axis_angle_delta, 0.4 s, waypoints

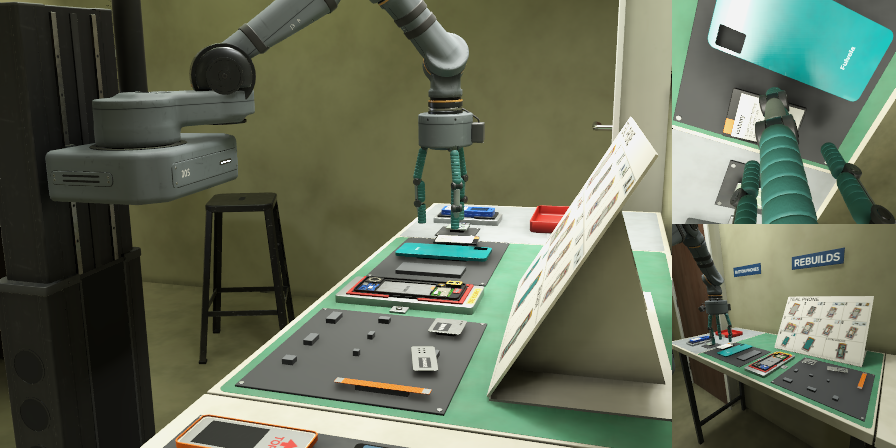R 490 352 53, 1 0 -100, -43 -90 0, 75. Base. Camera 781 -1026 358, -34 91 -22, 94 34 -3

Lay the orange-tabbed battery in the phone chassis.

position: -0.1 0.4 -0.2; rotation: 0.92 0.15 -0.35 0.5
base: 0.0 0.0 0.0
